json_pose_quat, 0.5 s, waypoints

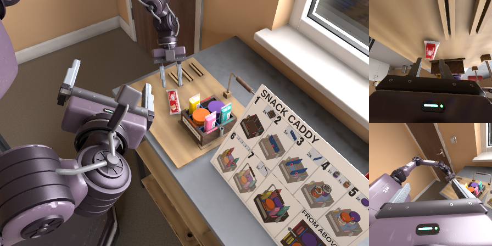R 478 -49 507, -31 94 -17, 88 21 -43, 110. L 448 386 73, 26 -60 -76, 92 40 0, 45. Base. Camera 689 -401 894, -15 60 -79, 97 24 0
{"right": {"position": [0.478, -0.049, 0.507], "rotation": [0.593, -0.576, -0.503, -0.252], "gripper": 0.110}, "left": {"position": [0.448, 0.386, 0.073], "rotation": [0.288, 0.514, 0.785, -0.191], "gripper": 0.045}, "base": [0.000, 0.000, 0.000]}

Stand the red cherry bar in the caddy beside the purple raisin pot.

{"right": {"rotation": [0.594, -0.575, -0.503, -0.253]}, "left": {"position": [0.450, 0.380, 0.030], "rotation": [0.285, 0.517, 0.784, -0.189]}}
